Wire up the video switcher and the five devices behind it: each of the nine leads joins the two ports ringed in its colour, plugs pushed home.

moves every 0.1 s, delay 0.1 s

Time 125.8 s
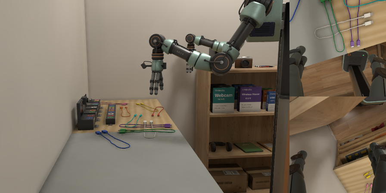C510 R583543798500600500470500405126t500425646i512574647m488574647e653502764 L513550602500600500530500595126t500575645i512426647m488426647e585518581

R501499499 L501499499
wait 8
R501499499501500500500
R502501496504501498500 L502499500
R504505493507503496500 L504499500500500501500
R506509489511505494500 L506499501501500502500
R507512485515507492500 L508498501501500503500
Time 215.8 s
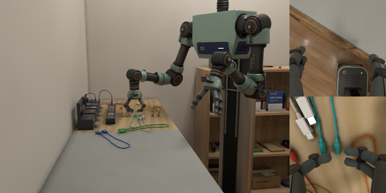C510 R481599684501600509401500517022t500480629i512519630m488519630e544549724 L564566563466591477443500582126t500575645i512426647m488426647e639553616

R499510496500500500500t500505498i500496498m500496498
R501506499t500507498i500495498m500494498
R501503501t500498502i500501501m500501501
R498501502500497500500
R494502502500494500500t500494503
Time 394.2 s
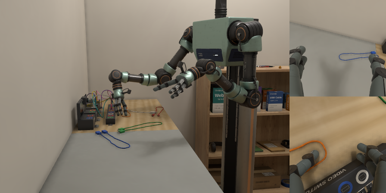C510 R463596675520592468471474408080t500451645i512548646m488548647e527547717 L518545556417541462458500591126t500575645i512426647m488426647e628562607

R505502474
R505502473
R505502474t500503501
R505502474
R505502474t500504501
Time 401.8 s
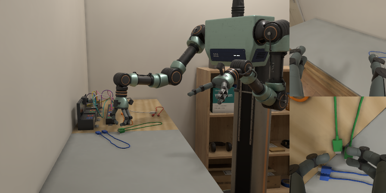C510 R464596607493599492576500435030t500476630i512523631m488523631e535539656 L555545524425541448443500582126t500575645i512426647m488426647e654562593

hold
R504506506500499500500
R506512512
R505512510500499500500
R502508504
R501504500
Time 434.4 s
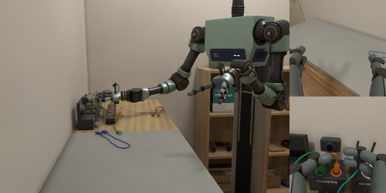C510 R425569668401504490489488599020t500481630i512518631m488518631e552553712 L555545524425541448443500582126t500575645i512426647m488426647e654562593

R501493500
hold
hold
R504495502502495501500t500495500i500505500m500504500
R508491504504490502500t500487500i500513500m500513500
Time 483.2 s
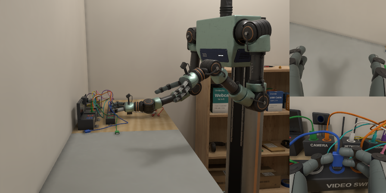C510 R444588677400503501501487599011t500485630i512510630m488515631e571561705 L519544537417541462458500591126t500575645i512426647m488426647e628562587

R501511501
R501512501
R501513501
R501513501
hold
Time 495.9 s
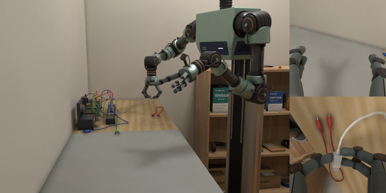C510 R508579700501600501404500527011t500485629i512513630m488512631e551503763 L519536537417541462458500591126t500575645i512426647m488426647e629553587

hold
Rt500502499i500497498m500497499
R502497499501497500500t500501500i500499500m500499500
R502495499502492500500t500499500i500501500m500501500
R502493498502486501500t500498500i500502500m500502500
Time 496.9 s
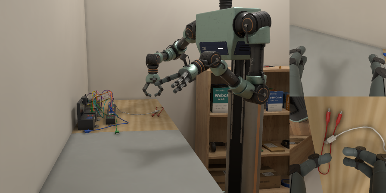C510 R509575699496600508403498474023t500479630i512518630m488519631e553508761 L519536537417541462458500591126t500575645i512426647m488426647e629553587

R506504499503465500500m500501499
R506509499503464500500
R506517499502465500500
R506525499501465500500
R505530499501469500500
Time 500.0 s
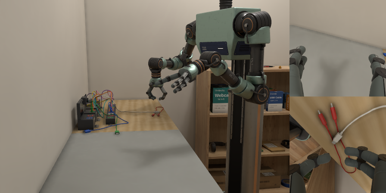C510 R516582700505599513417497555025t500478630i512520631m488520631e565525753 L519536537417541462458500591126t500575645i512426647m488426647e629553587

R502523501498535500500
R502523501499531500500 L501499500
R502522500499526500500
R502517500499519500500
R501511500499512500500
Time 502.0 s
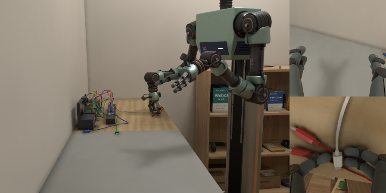C510 R514603699511599505459500591025t500478630i512520630m488520630e572537742 L519536537417541462458500591126t500575645i512426647m488426647e629553588

Rt500506500i500495500m500496500
hold
Rm500495500
Rt500503500i500496501m500496501
Ri500496501m500496501
Rt500498500i500495501m500496501
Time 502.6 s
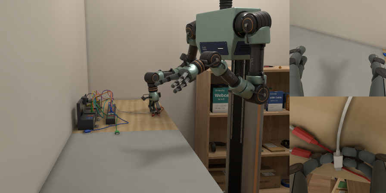C510 R514603699511599506459499591015t500484630i512515630m488516630e572537742 L519536537417541462458500591126t500575645i512426647m488426647e629553588

Ri500501500m500495500
Rm500495500
Rm500495500
Rm500498500
Rt500503499i500498500
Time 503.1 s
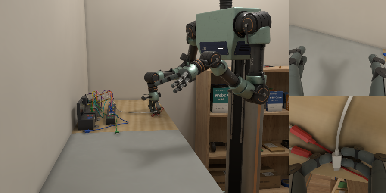C510 R514603699511599506459499591015t500482630i512514630m488512630e572537741 L519536537417541462458500591126t500575645i512426647m488426647e629553587

Rt500505498i500496499m500498499
Rt500506497m500497498
Ri500496499
R501499499
R501496500
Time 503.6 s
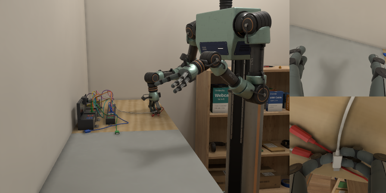C510 R514603699511599506459499591011t500484629i512513630m488512630e572537741 L519536537417541462458500591126t500575645i512426647m488426647e629553587

R501492500
R501489500t500503499i500498499m500498500
R501490499
hold
Rm500497499
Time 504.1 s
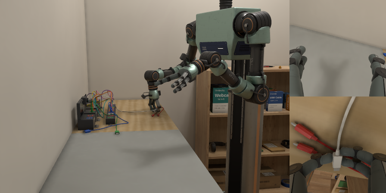C510 R514600699511599505459499591012t500484629i512513630m488512631e571535744 L519536537417541462458500591126t500575645i512426647m488426647e629553587

R502499500
hold
R500495500499499501500t500507497i500495498m500495498
R497489500498496501500t500512493i500491495m500491495
R493482499496493502500t500515491i500488493m500488493
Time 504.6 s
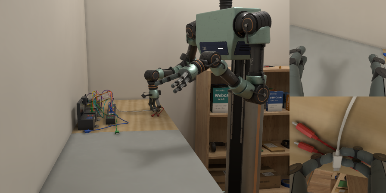C510 R514599699510599505458500591011t500485629i512512630m488512630e569533746 L519536537417541462458500591126t500575645i512426647m488426647e629553587

R490474497494490503500
R486467494493487505500i500488494m500487493
R480461490492484506500t500514492
R475460486490482508500
R472463483489482509500
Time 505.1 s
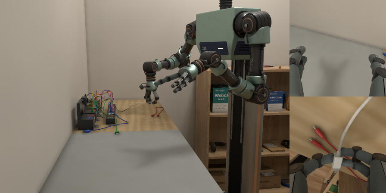C510 R505583695502600494438506578008t500486629i512511630m488511630e554513759 L519536537417541462458500591126t500575645i512426647m488426647e629553587

R470469480487484511500t500516490i500487493m500486493
R467475477484486513500
R467483477483488514500m500485492
R467489477481491514500t500518488i500485492m500484491
R468494478480494516500t500520486i500483490m500482489
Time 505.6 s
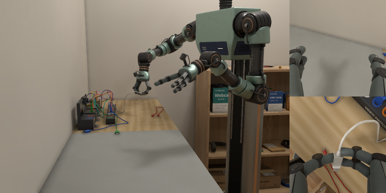C510 R488570684486593467418507557008t500486629i512511630m488511630e544495763 L519536537417541462458500591126t500575645i512426647m488426647e629553588

R471499481480497517500
R474503483480500517500
R477506486481503517500
R479507489482506518500
R481508491483509518500
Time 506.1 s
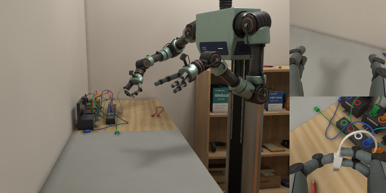C510 R473570674462569438416502554007t500487629i512510630m488511630e554510760 L519536537417541462458500591126t500575645i512426647m488426647e629553588

R483508493484511518500
R484509493486513517500t500519487i500485491m500483490
R485510494488516516500t500516490i500487493m500486492
R485509494489518515500t500514491i500488494m500487493
R484510494491520514500
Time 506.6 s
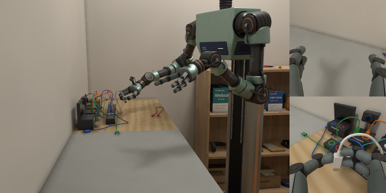C510 R462574671431536437431494572008t500486629i512511630m488511630e570534744 L519536537417541462458500591126t500575645i512426647m488426647e628553587

R484510494493521513500t500515491
R486509494495519511500t500516490i500487493m500486492
R490507496497515507500t500515491i500488493m500486493
R492505498499512504500
R493506499499512502500
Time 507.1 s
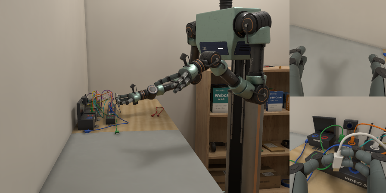C510 R454578669410515460459492591008t500486629i512511630m488511631e577548722 L519536537417541462458500591126t500575645i512426647m488426647e628553588

R492505498499512502500
R488507497500517503500
R484507495501522504500
R485507494501521502500t500516490i500487493m500485492
R489505495502517500500
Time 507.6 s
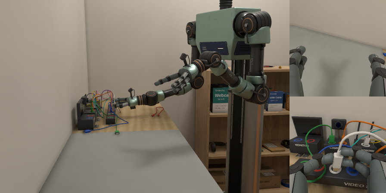C510 R447582668401510490489491599008t500486629i512511630m488511631e574553702 L519536537417541462458500591126t500575645i512426647m488426647e628553588

R493503497502513499500m500486492
R495501499501509499500t500515490i500488493
R498500499500505500500
R500499500
hold
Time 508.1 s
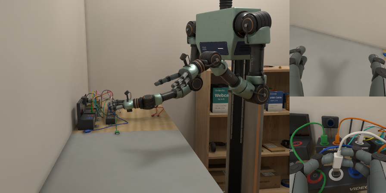C510 R444584667401511507506489599008t500486629i512511630m488511631e571553693 L519536537417541462458500591126t500575645i512426647m488426647e629553588

hold
R501501501503500501500
R501503501505500503500
R502504500506500504500
R502504499506499504500
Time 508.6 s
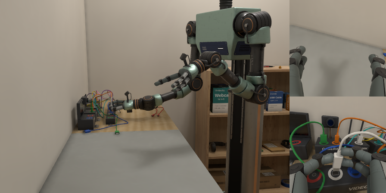C510 R444585667401508508506485599008t500486629i512511630m488511631e571553693 L519536537417541462458500591126t500575645i512426647m488426647e629553588

R501503500
R501502500
R500503500t500516490i500487493
R499503500t500518488i500485491m500484490
R498503500t500520486i500484490m500482489
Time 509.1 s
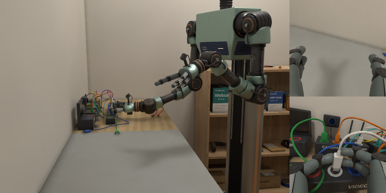C510 R445586667400505507506480598008t500486629i512511630m488511631e570553692 L519536537417541462458500591126t500575645i512426647m488426647e629553588

R498504501i500483490
hold
R499502501
hold
hold
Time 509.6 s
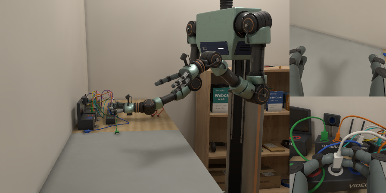C510 R444587667400505508507480598007t500487629i512510630m488511630e569553692 L519536536417541462458500591126t500575645i512426647m488426647e629553587

R500503501
R500505501
R500507501500500500500
R500508501
R500510501
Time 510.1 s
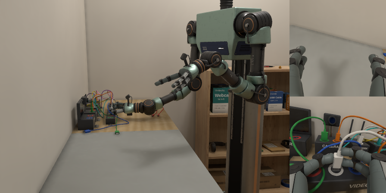C510 R444587666400504508507480598007t500487629i512510630m488511630e569553691 L519536536417541462458500591126t500575645i512426647m488426647e629553588

R500512501
R501514501
R501515502
R500514502
hold
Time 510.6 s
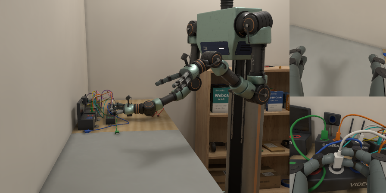C510 R444588666400503508507480598007t500487628i512511631m488512631e568553691 L520536536417541462458500591126t500575645i512426647m488426647e629553588

hold
hold
R500513501498499499500
R500514501
R500515501498499498500
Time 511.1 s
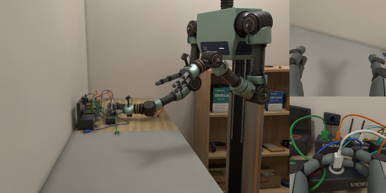C510 R444588666400503508508481598007t500487628i512511631m488512631e567553691 L520536536417541462458499591126t500575645i512426647m488426647e629553588

R500516501
hold
hold
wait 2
R501516502498499498500
hold
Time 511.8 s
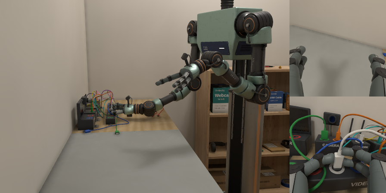C510 R444588666400503509508482598007t500488628i512511631m488512631e567553690 L520536536417541462458499591126t500575645i512426647m488426647e629553588

hold
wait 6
R501507501
R500500501
R500498501
hold
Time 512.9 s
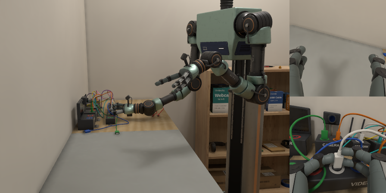C510 R444588666400505508507482598007t500487628i512511631m488512631e569554691 L519536537417541462458500591126t500575645i512426647m488426647e628554587

hold
hold
Rt500518488i500484490m500482489
Rt500509494i500493495m500491494
Rt500498499i500503498m500502498
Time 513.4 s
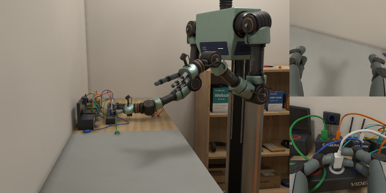C510 R444588666400505508507483598007t500487629i512511631m488512631e569553691 L519536537417541462458500591126t500575645i512426647m488426647e628553587

Rt500494501i500507500m500506499
Rt500493501i500507500m500506500
Rt500494501i500506500m500505500
Rt500498500i500502500m500504500
hold
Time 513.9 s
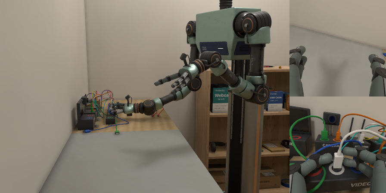C510 R444588666400505508507483598021t500480629i512519631m488518630e569553692 L519536537417541462458500591126t500575645i512426647m488426647e629553588

hold
Rt500500501m500501501
R501500501499498499500
R502499501498495497500m500500501
R503498502498492496500
R503498502497492495500
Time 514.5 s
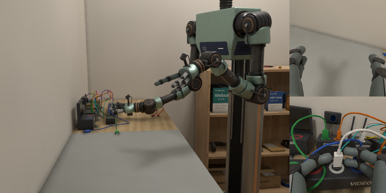C510 R445588666400509501500485599021t500480630i512518631m488519631e571553695 L519536537417541462458500591126t500575645i512426647m488426647e629553588

R503498501498493496500m500500501
Rm500500501
Rm500499500
Rm500499500
hold
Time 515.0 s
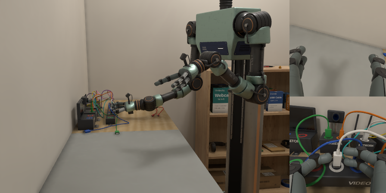C510 R445588666401512495494486599021t500480630i512518631m488518631e572553699 L519536537417541462458500591126t500575645i512426647m488426647e629553588

Rt500505500i500495500m500494500
hold
Rt500505500i500495500m500494500
Rt500504500i500495500m500494500
Rt500498499i500495500m500499499
Ri500498500m500500499
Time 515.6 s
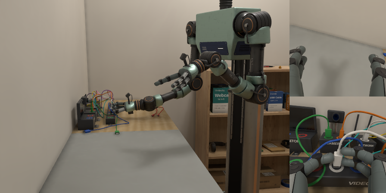C510 R445588667401512495494486599011t500485631i512513631m488513632e572553699 L519536537417541462458500591126t500575645i512426647m488426647e629553588

Rt500508494i500494496m500492495
Rt500517490i500489493m500485492
Rt500522486i500484490m500481489
hold
Rt500521485
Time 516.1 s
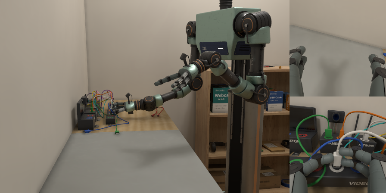C510 R445588666401512495493486599008t500486629i512509629m488512631e572553699 L519536537417541462458500591126t500575645i512426647m488426647e629553588

Rm500480488
Ri500485490
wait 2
R500501501499500500500
R500502501
R500504501499500500500
R500506501499500500500
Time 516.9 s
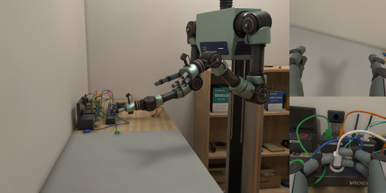C510 R445588666401512495494488599008t500486630i512509629m488512631e572553698 L519536537417541462458500591126t500575645i512426647m488426647e629553588

R500507501
R500509501
R500510501
R500511502
R500512502
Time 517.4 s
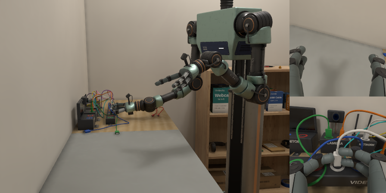C510 R445589666401511495494488599008t500486629i512509629m488512631e571553698 L520536536417541462458500591126t500575645i512426647m488426647e629553588

R500513502
hold
hold
hold
R500505501
R500500501
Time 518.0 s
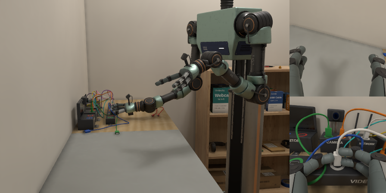C510 R445589666401511495494488599008t500486630i512509629m488512631e571553698 L520536536417541462458500591126t500575645i512426647m488426647e629553588

R500498501
R500497501
hold
hold
R500499501498500500500
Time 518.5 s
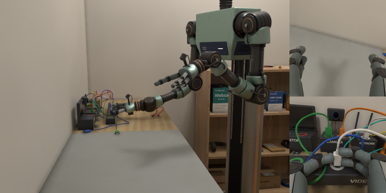C510 R445589666401513495494488599008t500486630i512509629m488512631e572553698 L519536537417541462458500591126t500575645i512426647m488426647e628553587

R500500501496500500500
R500502501
R500504501
R500506501
R500508501
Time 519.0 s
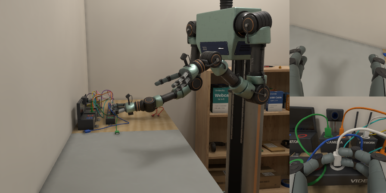C510 R445589666401512495494491599008t500486630i512509629m488512631e571553698 L519536536417541462458500591126t500575645i512426647m488426647e629553588

R500509501
R500511501
R501513501
R501514501
hold
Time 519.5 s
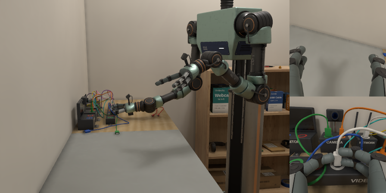C510 R445590666401511496495491599008t500486630i512509630m488512631e571553698 L520536536417541462458500591126t500575645i512426647m488426647e629553588

hold
hold
R501506501t500519486i500486491m500482489
R501500501t500510493i500495496m500491494
R501498501t500499498i500506500m500502498
R502498501t500494500i500510501m500507499
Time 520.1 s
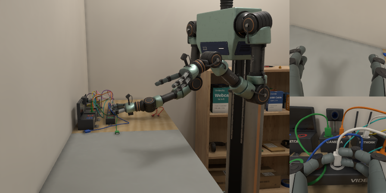C510 R445590666401513495494492599008t500486630i512509629m488513631e572553698 L519536537417541462458500591126t500575645i512426647m488426647e628554587

R506498501t500493501i500511502m500507500
R511496501
R516493501t500498500i500503500m500502500
R521490501i500499500
R528490501t500501500i500499500
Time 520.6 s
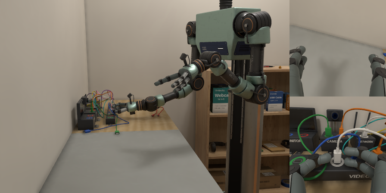C510 R450588667401513495494492599024t500479630i512520631m488519631e578553700 L519536537417541462458500591126t500575645i512426647m488426647e629553588

R534491502t500501500
R538491502
R538489503500499501500
R527490503503496501500
R514491503507492501500
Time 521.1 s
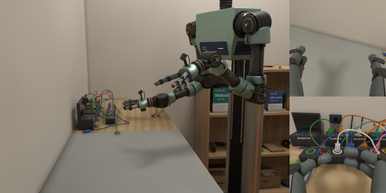C510 R468583668401513494493491599022t500480630i512519631m488519630e595550704 L519536537417541462458500591126t500575645i512426647m488426647e629553588

R508491503511486502500
R510489504515482502500
R513487505520478503500
R515486505524474504500
R516487505525473504500
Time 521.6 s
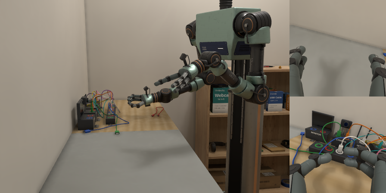C510 R474578669407515468465465587022t500480630i512519631m488519630e595543726 L519536537417541462458500591126t500575645i512426647m488426647e628553587

R515488504525474505500
R514490503525475505500
R513492502526474506500
R512494501525474506500
R511494501525474507500
